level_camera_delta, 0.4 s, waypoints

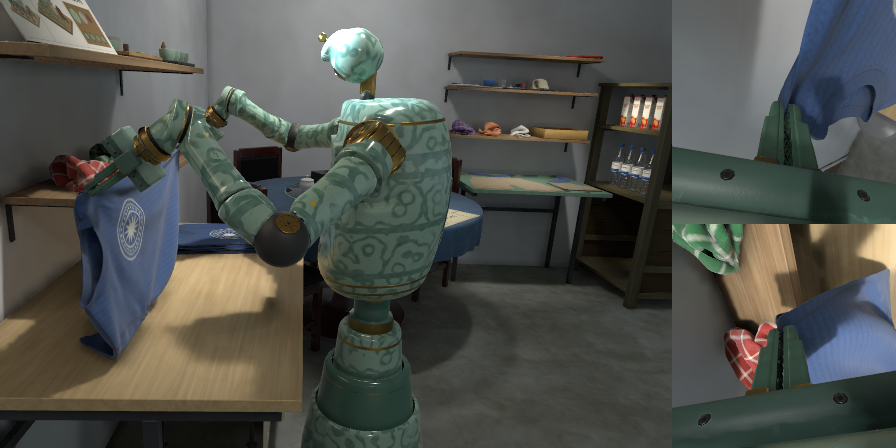R -456 201 1549, -73 68 -5, 68 73 3, 2. L -439 203 933, -80 59 -3, 59 81 3, 3. Base. Camera 1397, 1 26 97, 100 -5 0

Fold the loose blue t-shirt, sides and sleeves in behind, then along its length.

R467452498499501517498 L459451498499499512497
